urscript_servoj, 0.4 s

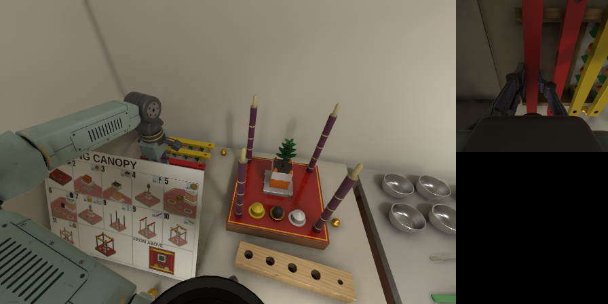R joints -60 107 98 102 75 79 78, 725 82 825, 0 0 -100, 89 -47 0, 22. Torso joints 613. Base. Head -14 44. Camera 236 -20 1346, 69 -18 -70, -25 -97 0
servoj([-1.0470, 1.8660, 1.7100, 1.7829, 1.3034, 1.3785, 1.3661])
rq_move(207)
set_torso([0.613])
set_base([0.000, 0.000, 0.0000])
set_head([-0.2489, 0.7717])

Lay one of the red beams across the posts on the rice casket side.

servoj([-1.0367, 1.9036, 1.5720, 1.8226, 1.2439, 1.4890, 1.2834])
rq_move(225)
